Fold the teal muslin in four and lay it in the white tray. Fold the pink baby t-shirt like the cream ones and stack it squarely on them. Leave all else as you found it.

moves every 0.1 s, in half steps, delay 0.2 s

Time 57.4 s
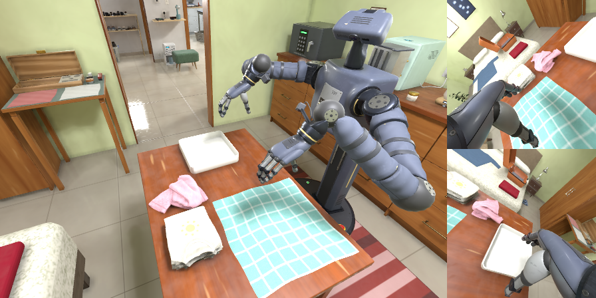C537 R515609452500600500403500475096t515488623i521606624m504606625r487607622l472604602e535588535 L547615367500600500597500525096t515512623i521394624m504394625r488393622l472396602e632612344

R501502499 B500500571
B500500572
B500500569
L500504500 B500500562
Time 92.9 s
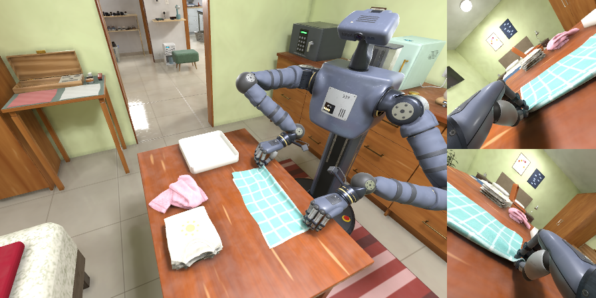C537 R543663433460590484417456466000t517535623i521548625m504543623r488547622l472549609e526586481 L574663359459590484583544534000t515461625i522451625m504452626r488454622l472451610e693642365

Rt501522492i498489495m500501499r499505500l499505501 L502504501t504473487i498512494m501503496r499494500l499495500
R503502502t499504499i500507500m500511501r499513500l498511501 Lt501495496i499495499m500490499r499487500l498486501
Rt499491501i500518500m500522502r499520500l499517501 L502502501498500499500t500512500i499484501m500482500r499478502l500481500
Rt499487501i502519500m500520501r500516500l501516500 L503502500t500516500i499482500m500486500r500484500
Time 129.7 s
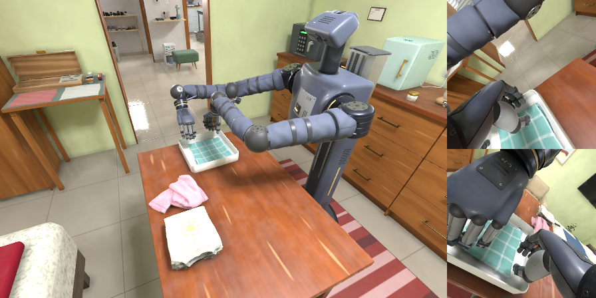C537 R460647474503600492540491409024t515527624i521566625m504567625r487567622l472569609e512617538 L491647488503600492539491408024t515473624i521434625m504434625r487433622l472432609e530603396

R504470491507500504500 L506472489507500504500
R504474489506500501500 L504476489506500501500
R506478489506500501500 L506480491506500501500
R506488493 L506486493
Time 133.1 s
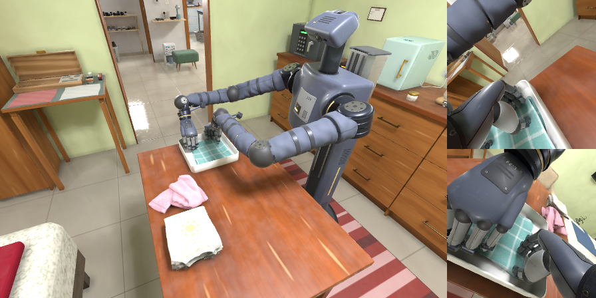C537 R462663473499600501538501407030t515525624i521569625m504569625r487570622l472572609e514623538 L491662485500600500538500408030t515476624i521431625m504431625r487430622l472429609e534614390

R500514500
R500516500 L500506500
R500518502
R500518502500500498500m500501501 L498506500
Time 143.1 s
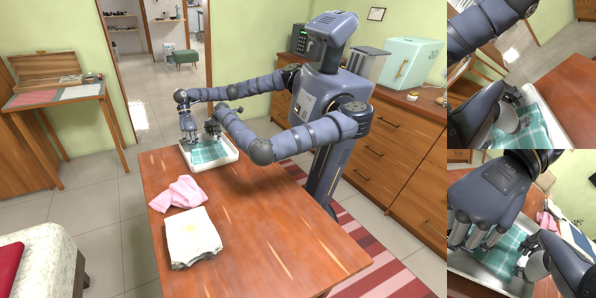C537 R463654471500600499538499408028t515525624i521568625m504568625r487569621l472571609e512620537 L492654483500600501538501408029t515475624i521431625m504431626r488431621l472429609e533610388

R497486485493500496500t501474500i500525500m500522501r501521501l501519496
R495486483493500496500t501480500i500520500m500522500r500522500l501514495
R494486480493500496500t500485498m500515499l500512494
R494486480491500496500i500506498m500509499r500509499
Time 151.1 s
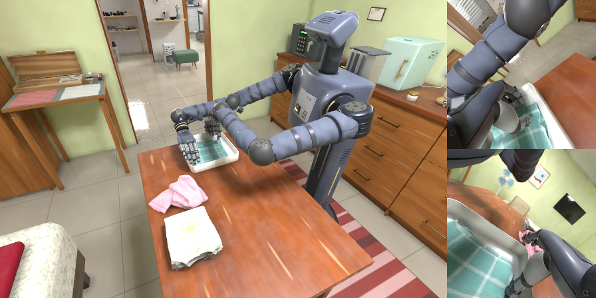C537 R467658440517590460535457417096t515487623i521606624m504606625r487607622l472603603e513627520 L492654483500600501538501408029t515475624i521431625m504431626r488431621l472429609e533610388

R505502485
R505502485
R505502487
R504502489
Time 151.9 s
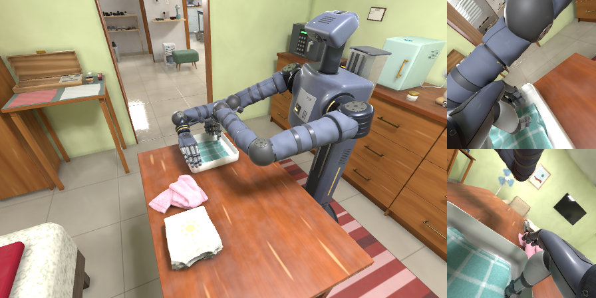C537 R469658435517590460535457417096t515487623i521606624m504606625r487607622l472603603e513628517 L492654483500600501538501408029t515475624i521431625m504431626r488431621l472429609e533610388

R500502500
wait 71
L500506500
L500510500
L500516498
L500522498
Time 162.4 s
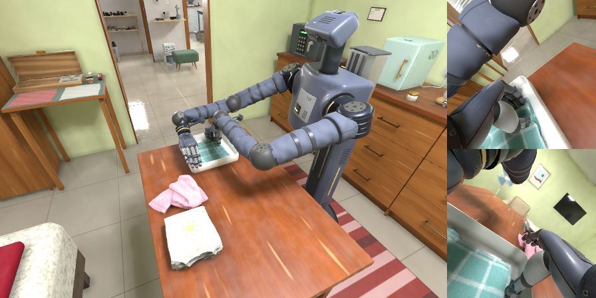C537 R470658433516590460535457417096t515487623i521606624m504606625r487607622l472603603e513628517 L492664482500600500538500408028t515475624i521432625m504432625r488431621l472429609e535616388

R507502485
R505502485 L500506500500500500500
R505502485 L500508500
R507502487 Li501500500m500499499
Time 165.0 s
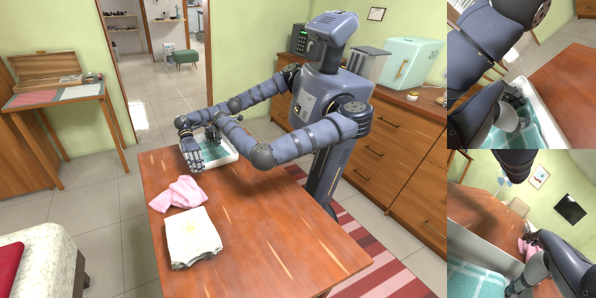C537 R474658426517590459534456417096t515487623i521606624m504606625r487607622l472603603e514629513 L492664482500600500538500408028t515474625i521431626m504431625r488431621l472429609e535616388

L500506500t500500499i500500499
hold
L500508500t500501499
R498502500
Lm500499501
hold
Lt500498500r500505500l500505500
Lt501493499i500502500m500501500
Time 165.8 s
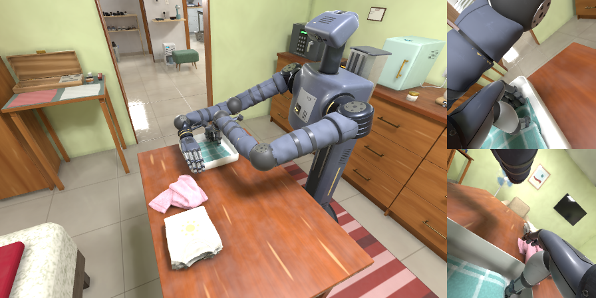C537 R473658426517590459534456417096t515487623i521606624m504606625r487607622l472603603e514629513 L492664482500600500538500408028t515475624i521432625m504432625r488431621l472429609e535616388

Lt501490498i500504499m500502499
Lr500502500
Lt500498500i500502500m500501500l500501500
L500506498t500502501i500500501r500501500l500501500
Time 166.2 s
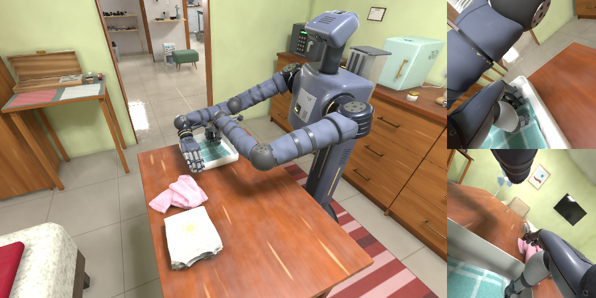C537 R473658426517590459534456417096t515487623i521606624m504606625r487607622l472603603e514629513 L492664482500600500538500408018t516467623i521434624m504434624r488436621l472434609e535616388

Lt499503501r500501500l500502500
Lr500502500
Lt500502501m500501501l500502500
Lt500502501
Lr500501500
Lm500501500r500501500l500501500
hold
Lr500501500
hold
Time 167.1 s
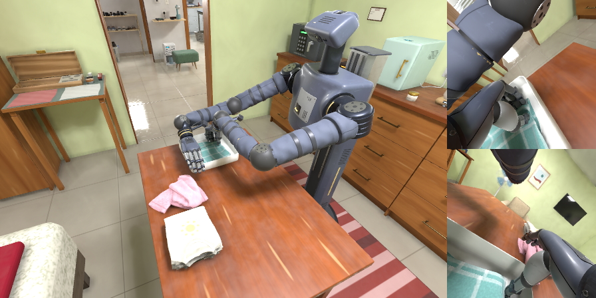C537 R473658426517590459534456417096t515487623i521606624m504606625r487607622l472603603e514629513 L492664482500600500538500408019t515469624i521435625m504435625r488440621l472438609e535616388

R498498498 L500502498
R496494497 L500494498
R497488495 L500486498l500501500
R495486495502502502500 L500478500i500501500
R495482495 L500474500t500505500i500497500m500496500r500491500l500491500
R495482497 L500472500l500491500
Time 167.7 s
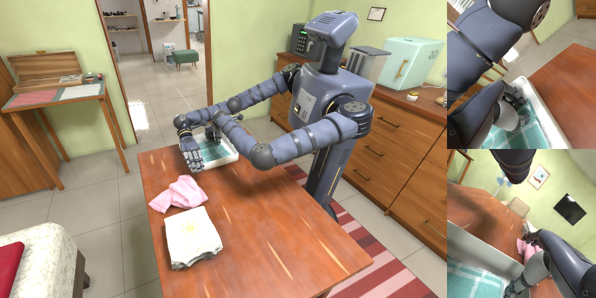C537 R473656425517590459534456417096t515487623i521606624m504606625r487607622l472603603e514628512 L492662482500600500538500408020t515470624i521435625m504436625r488440621l472438609e534614387

R494482499 L502474498
R492482498 L502476498
R492480500 L502482498
R494484501 L502492498
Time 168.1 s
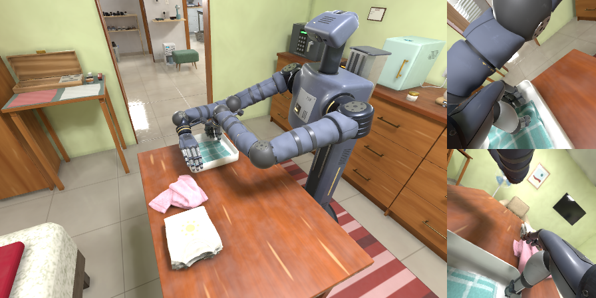C537 R471651424516590460534457416096t515487623i521606624m504606625r487607622l472603603e512625512 L493656482500600500538500408028t515475624i521432625m504432625r488431621l472430609e534612387

hold
L500502500
hold
hold
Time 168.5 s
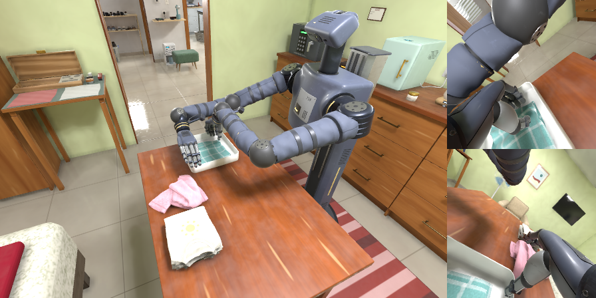C537 R470649425516590460534457416096t515487623i521606624m504606625r487607622l472603603e512624511 L493654482500600500538500408028t515475624i521432625m504432625r488431621l472430609e534611386

hold
hold
R500500498
hold
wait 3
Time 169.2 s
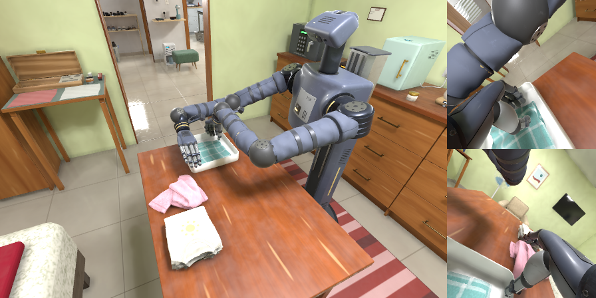C537 R470648424516590460534457416096t515487623i521606624m504606625r487607622l472603603e512624511 L493654482500600500538500408028t515475624i521432625m504432625r488431621l472430609e534611387

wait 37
R497496504502498500500t500509501i500493501m500496500r500496500l500497502 L509494504
R493488507506498501500t500517501i500484501m500488500r500488500l500490505 L519486506
R490480508507500504500t500516501i500485501m500487500l500490505 L531476508
R489478512509500504500t500514500i500487500m500487500r500489500l500490504 L539470510
R486476518511498504500t500514500i500487500m500488500r500489500l500489502 L541466508
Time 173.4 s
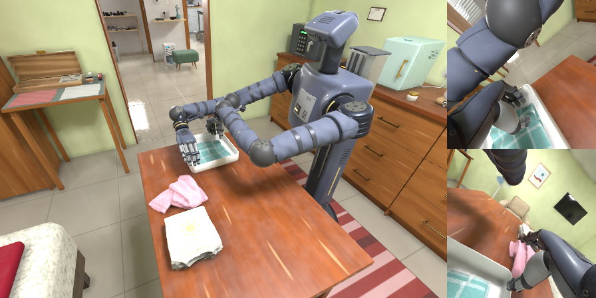C537 R469646426515592463535460415077t515502624i521592625m504596625r487597622l472595607e511621511 L497651483500600500538500408028t515475624i521432625m504432625r488431621l472430609e533610386

R487478522511498504500t500514500i500488500m500488500r500489500l500489501 L542468502e495468493
R489480526509500504500t500513500i500488500m500488500r500489500l500488500 L545472491e499470484
R489484533509500504500t500510500i500488500m500488500r500488500l500489500 L545472479
R489484534507500504500t500509500i500489500m500488500r500488500l500489500 L544474464
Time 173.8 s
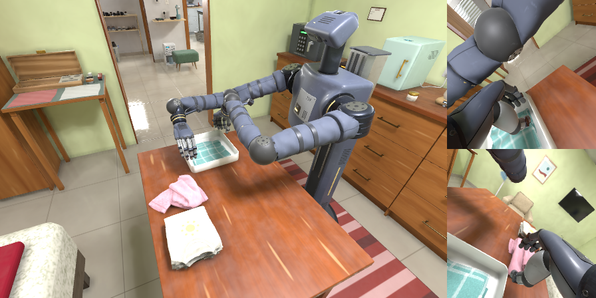C537 R466641430513595470537468413046t515518624i521577625m504581625r488584622l472580609e509616512 L506644483500600500538500408028t515475624i521432625m504432625r488431621l472430609e533605383

R489486534507500504500t500503500i500495500m500489500r500488500l500496500 L544476454
R489488536507500504500t500502500i500497500m500495500r500494500l500496500e493478523 L544478444
R491490535508500502500t500499500m500501500r500495500e493474523 L543480437
R494492531508500502500t501507499i499495499m500500499e496482518 L540484435
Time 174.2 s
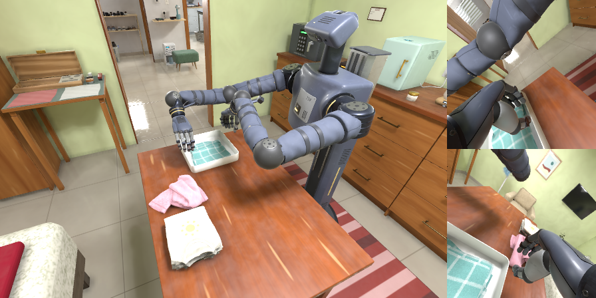C537 R464638438510596476537474411028t515525624i521567625m504568625r488570622l472571609e508613516 L515638474500600500538500408028t515475624i521432625m504432625r488431621l472430609e537603373

R494494527507500504500t500502500i500499500m500498500e497488514 L535488436
R498498522507502504500t501506499i500497499e499492516 L531494437
R500500518507502504500t500499501i500502501e502492521 L526498440498498498500
R507504516505504505500 L523498437498494498500
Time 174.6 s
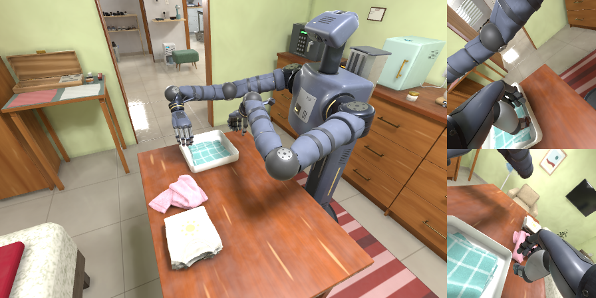C537 R462636444508598481537479410022t515529624i521564625m504567625r488567622l472569609e507611520 L523635460500600500538500408028t515475624i521432625m504432625r488431621l472430609e545602360

R513506515503504507500 L524498433500494500500
R524508515503504505500t500499500 L524500431500494500500
R530506514503504505500 L524500429498494500500
R536508515503506505500 L523500427498492500500
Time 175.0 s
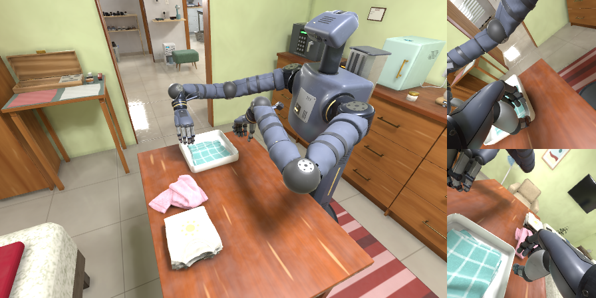C537 R465637448503599484535484408024t515528625i521566626m504567625r488567622l472569609e508613527 L528634446500600500542500409028t515475624i521432625m504432625r488431621l472430609e556601347

R540510516505506507500 L521500429500492498500
R546512515505504507500 L520500433500494498500
R546512515503504505500 L519500435498494500500
R546514515503504505500 L516502440498492500500
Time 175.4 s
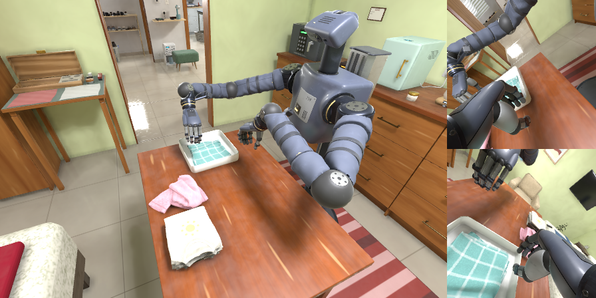C537 R473638451497599487533488406024t515528624i521566626m504567625r488567622l472569609e511617537 L533634431500600500547500412028t515475624i521432625m504432625r488431621l472430609e572601336

R546514515503506505500 L513502447500492500500
R548514516503504505500 L509502455
R548516516503504507500 L504504460500496500500
R550522516501504506500e520502543 L499508465
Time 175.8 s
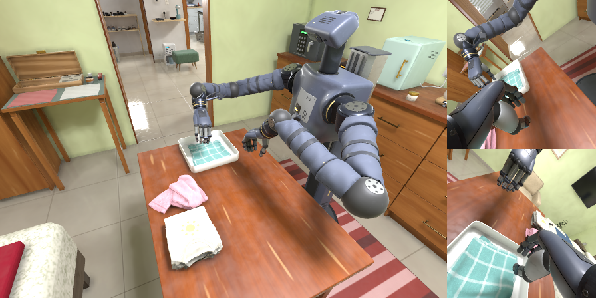C537 R483641455493599489530492405024t515528624i521566626m504567625r488567622l472569609e515620546 L536633420500600500551500414028t515475624i521432625m504432625r488431621l472430609e586599329

R552526515501504506500 L494512468
R556530515500504508500 L488516471
R558534516500502508500 L483518472
R554534515501502506500 L482516478
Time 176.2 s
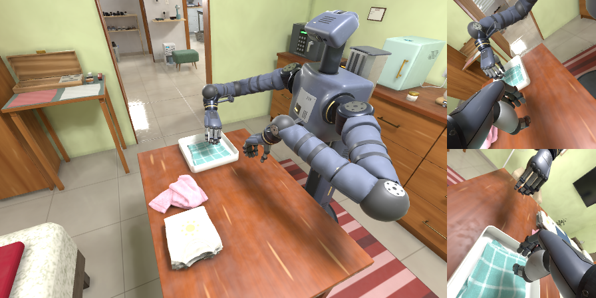C537 R494646458487599491527494404024t515528624i521566626m504567625r488567622l472569609e520622555 L535635412500600500552500415028t515475624i521432625m504432625r488431621l472430609e593599328

R547530511501502504500 L483516484
R535522509501502504500 L488514489
R523516507 L491510494
R512508502 L495504497
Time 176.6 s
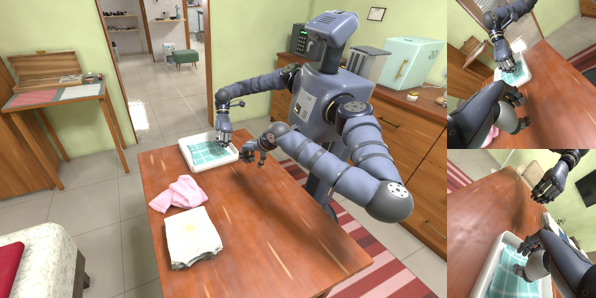C537 R503651461482598491526496403024t515528624i521566626m504567625r488567622l472569609e525624561 L532638409500600500552500415028t515475624i521432625m504432625r488431621l472430609e594600327

hold
hold
R500502500
hold
R500506500
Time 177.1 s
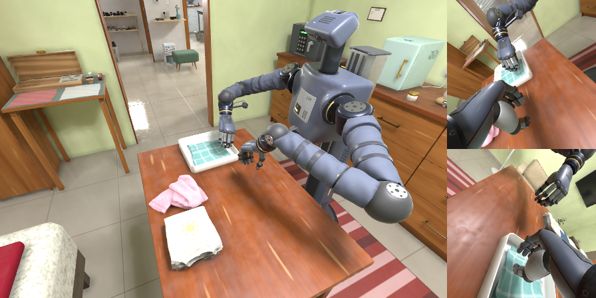C537 R505652461482598491526496403024t515528624i521566626m504567625r488567622l472569609e526625562 L531638408500600500552500415028t515475624i521432625m504432625r488431621l472430609e594600327

R500512500
R500518500
R500520500
R500522500500502502500
R500524500
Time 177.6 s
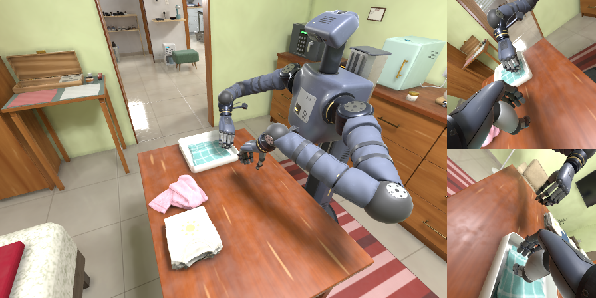C537 R505655461482598491526496403024t515528624i521566626m504567625r488567622l472569609e527626562 L531638408500600500552500415028t515475624i521432625m504432625r488431621l472430609e594600327

R500526500
R500526500
R500524500
R500520500
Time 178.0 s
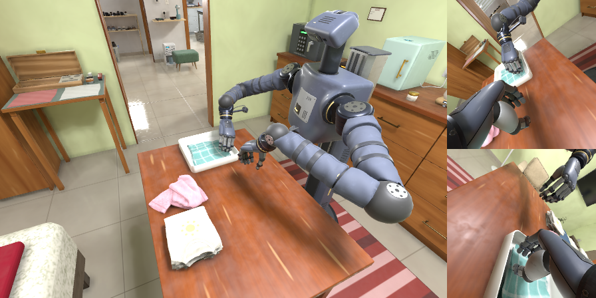C537 R505659461481598491525496403024t515528624i521566626m504567625r488567622l472569609e528628562 L531638408500600500552500415028t515475624i521432625m504432625r488431621l472430609e594600327

R500514500
R500510500
hold
hold
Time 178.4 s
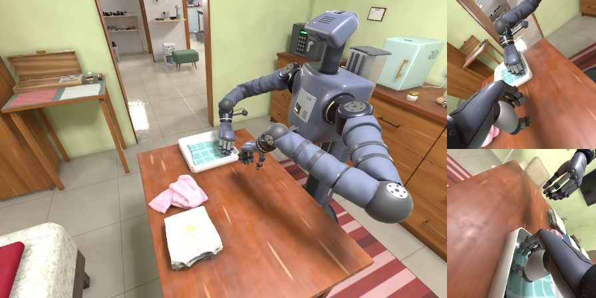C537 R505663461482598491525496403024t515528624i521566626m504567625r488567622l472569609e529629562 L531638408500600500552500415028t515475624i521432625m504432625r488431621l472430609e594600327

hold
R500504500
R500506500
R498508500
R498508500
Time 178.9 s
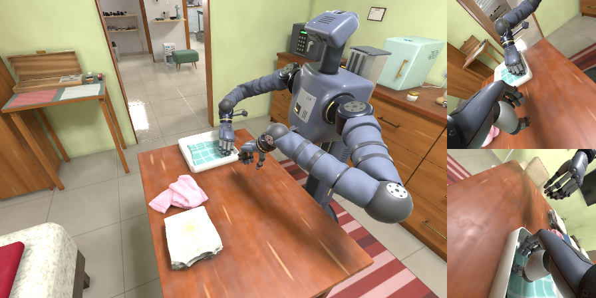C537 R505663461481598491525496403024t515528624i521566626m504567625r488567622l472569609e529629562 L531638408500600500552500415028t515475624i521432625m504432625r488431621l472430609e594600327

R500510500
R500512500i500500499
R498514500
R498512502
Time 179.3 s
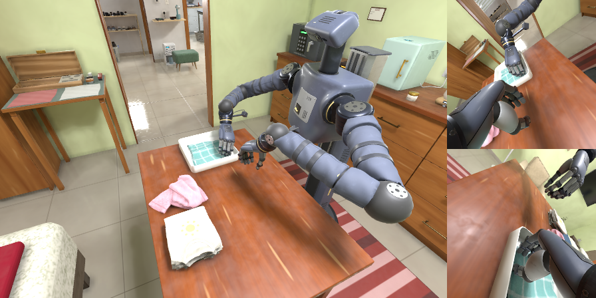C537 R505664461481598491525496403024t515527624i521566625m504567625r488567622l472569609e529630562 L531638408500600500552500415028t515475624i521432625m504432625r488431621l472430609e594600327

Ri500501500
R500510500
R500510500t501499500
hold
Ri501501501
Ri500502501r500497500l500497500
Rt501504499i500499500m500499500r500495500l500495500
Rt501509498i500497499m500498499
hold
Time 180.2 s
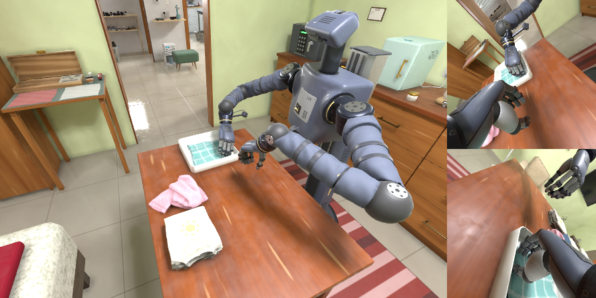C537 R504664461481598491525496403024t515528624i521566625m504567625r488566622l472567610e529630562 L531638408500600500552500415028t515475624i521432625m504432625r488431621l472430609e594600327

hold
Rt501510497i500495499m500497499r500499500
Rt502520492i499489497m500494498l500499500
R500510502t503525488i499485495m500492497r500499500
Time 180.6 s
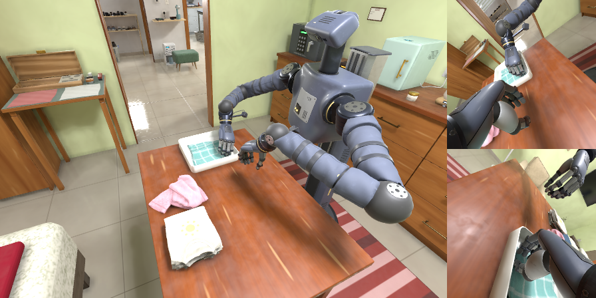C537 R505664461481598491525496403013t516536622i521563624m504565624r488562622l472564610e529630562 L531638408500600500552500415028t515475624i521432625m504432625r488431621l472430609e594600327

R500510502t502519491m500493498r500498500l500498500
Ri500489496m500494499r500497500l500497500
R500510502r500497500l500497500
R500502500500500500500t499485508i501504503m500503504r500496500l500496500
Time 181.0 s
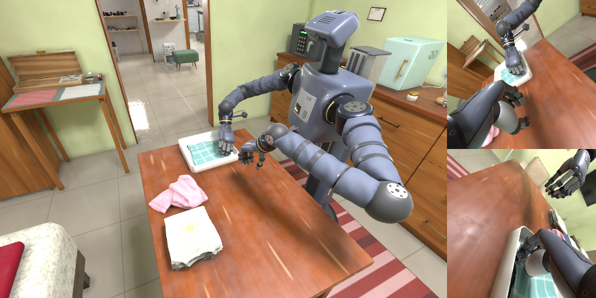C537 R504665461481598491525496403000t516552616i520557623m504557622r488561622l472563609e529630562 L531638408500600500552500415028t515475624i521432625m504432625r488431621l472430609e594600327

Rt499487508i500502502m500501503r500494500l500494500
Rt500490507i500500502m500499503r500494500l500494500
R500506500t500499502i500498501m500496500r500494500l501494500
Rt500503501i500497501m500495500r500494500l501494500
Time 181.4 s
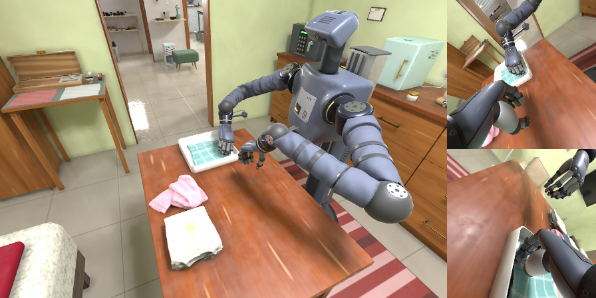C537 R504664461481598491525496403001t515541623i521558624m504557625r487555622l472557610e529630562 L531638408500600500552500415028t515475624i521432625m504432625r488431621l472430609e594600327

Rt500505500i500496500m500494499r500495499l501495500
Ri500495500m500495500
R500504502t500504500i500494500m500495500
R499500504i500494499m500495499r500499500
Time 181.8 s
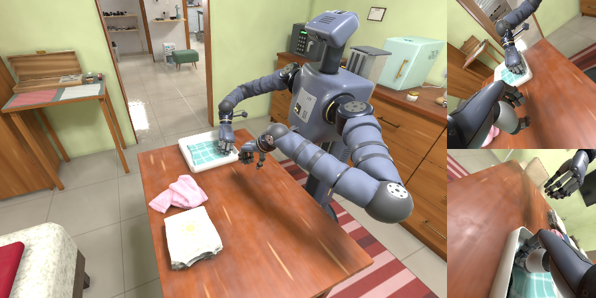C537 R504664461481598491525495403000t515543625i521554626m504552625r487548622l473550610e529630562 L531638408500600500552500415028t515475624i521432625m504432625r488431621l472430609e594600327

R499494504t501506499
R499486504t503521492i499488495m500493496
R499480504500500498500t504535484i498481492m501490495
R499478504t506540478i498478489m502488493
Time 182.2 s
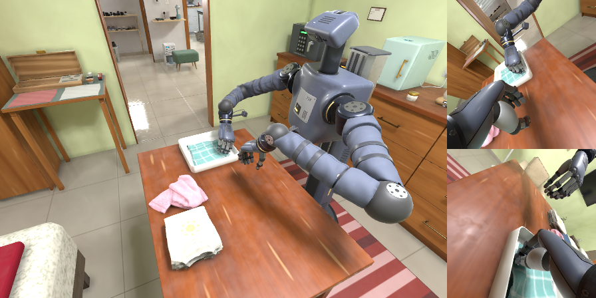C537 R504663461481598491525496403000t514542626i521552626m504549626r487547621l473549610e529629562 L531638408500600500552500415028t515475624i521432625m504432625r488431621l472430609e594600327

R499478506t506537480i497477489m502488494
R498478508502500500500i497477489
R498478510
R498478510t502494501i499499500m501502500r500504500l500504500
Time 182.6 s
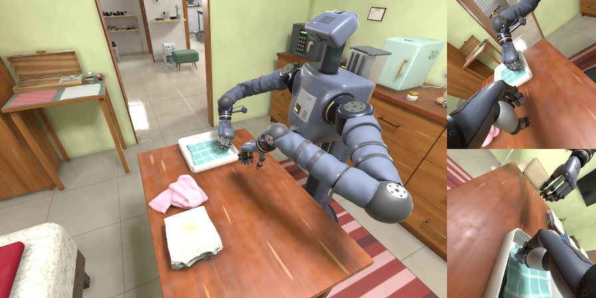C537 R504658462482598491525496403000t513549624i522551626m503548626r487547621l473549610e528627563 L531638408500600500552500415028t515475624i521432625m504432625r488431621l472430609e594600327

R496480511
R496480511t501494500i500499500m500503500
R494482511
R494486511t500500499i500497499m500501500
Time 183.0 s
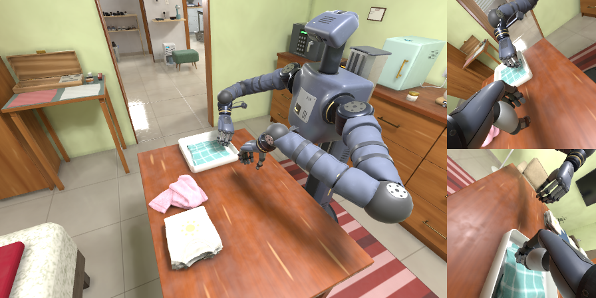C537 R503653465482598492525496403000t514545624i522553626m504549626r487550621l473552610e528624564 L531638408500600500552500415028t515475624i521432625m504432625r488431621l472430609e594600327

R496490509
R499494506t501503499
R500498502t501503499
Rm500499499
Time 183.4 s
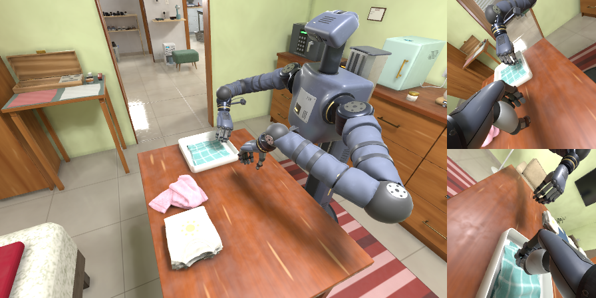C537 R502649467482598492525497403000t513542624i522550626m504551626r487551621l473553610e528622566 L531638408500600500552500415028t515475624i521432625m504432625r488431621l472430609e594600327

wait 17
Rt500502499i501501500
hold
hold
Rt501503499m500499500
hold
hold
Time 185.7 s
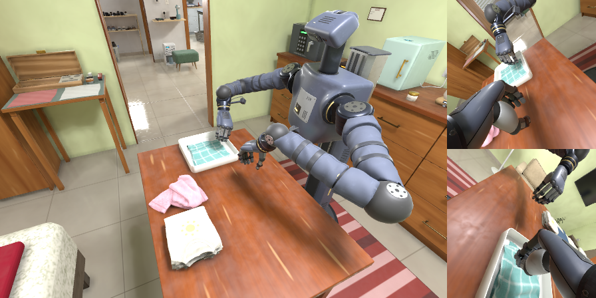C537 R502649467482598492525497403000t513542624i522549625m503550625r487551621l473553610e528622566 L531638408500600500552500415028t515475624i521432625m504432625r488431621l472430609e594600327

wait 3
R500504498500500498500i501503501
R501508496t500497499i501507501m500504500r500505501l499504500
R502510492501498496500t500486501i502516503m500510501r500515501l499512501
R502514490501498496500t500478500i501522501m499520500r500519501l499516500
R502516490501498494500t501481500i501521500m501516500r500514500l500514500
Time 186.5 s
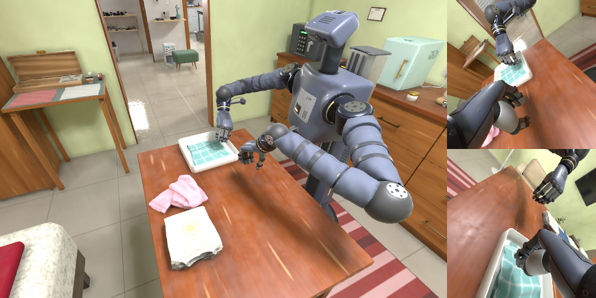C537 R503650466484598492525496403000t513538623i523553626m503554626r487556622l472558610e527623565 L531638408500600500552500415028t515475624i521432625m504432625r488431621l472430609e594600327

R504518491501498494500t501489500i499513498m501513500r500509499l501508499
R504518491503498495500i498506498m501506500r500505499l501508499
R501518494503500495500
R501518496r500502500
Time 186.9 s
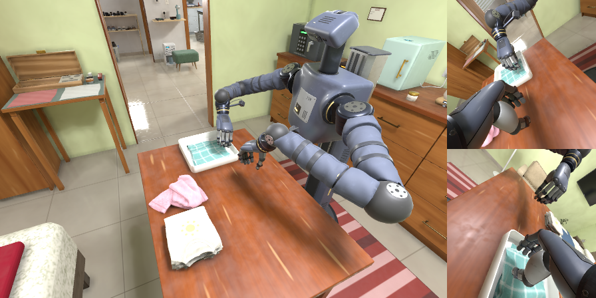C537 R504653464488599493527497404039t514519624i523574626m504572626r487572622l473572609e526625562 L531638408500600500552500415028t515475624i521432625m504432625r488431621l472430609e594600327

R500520498t500501500l500501500
R500522498t501501500i499499500
R500520498
R500520498
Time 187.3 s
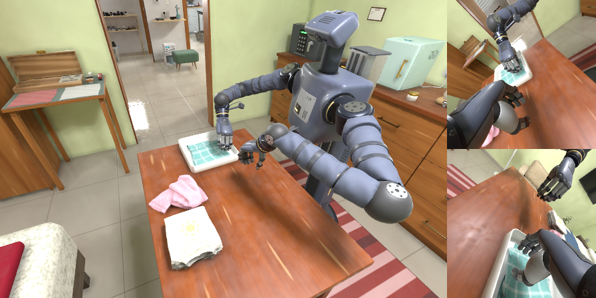C537 R504657463489599494526497404039t514520624i522574625m504573626r487574622l473576609e526626561 L531638408500600500552500415028t515475624i521432625m504432625r488431621l472430609e594600327

R500520500
R500520500
R500518500
R500512500
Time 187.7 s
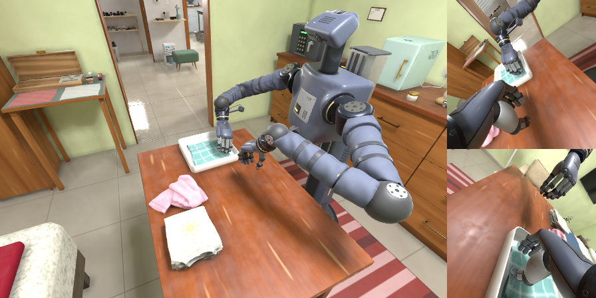C537 R504661463489599494526497404038t515520624i521573625m504573626r487574622l473576609e527628561 L531638408500600500552500415028t515475624i521432625m504432625r488431621l472430609e594600327

R500508500
R502506500
hold
hold
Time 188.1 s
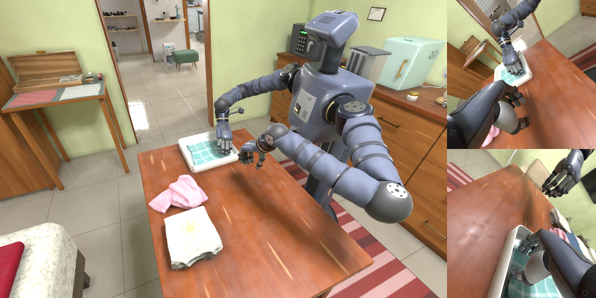C537 R504663463489599494526497404038t515520624i521573625m504573626r487574622l473576609e528629561 L531638408500600500552500415028t515475624i521432625m504432625r488431621l472430609e594600327

hold
R500504500
R498506500
R498510500
R500510498
R500510500
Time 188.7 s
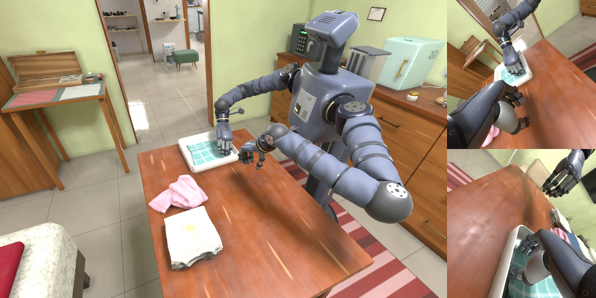C537 R504663463489599494526497404038t515520624i521573625m504573626r487574622l473576609e528629561 L531638408500600500552500415028t515475624i521432625m504432625r488431621l472430609e594600327

R498510500
hold
Rt500501501
hold
